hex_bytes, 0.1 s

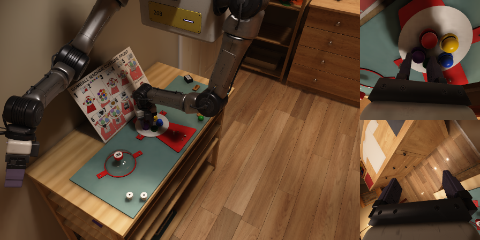R -441 627 444, -22 78 -59, -49 44 76, 94. L -159 945 974, -2 100 1, 92 1 40, 36. Base. Camera 999, 0 69 72, 100 0 0

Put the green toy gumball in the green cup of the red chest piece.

8008008008008008000007D18D47828748917C49F4800800800
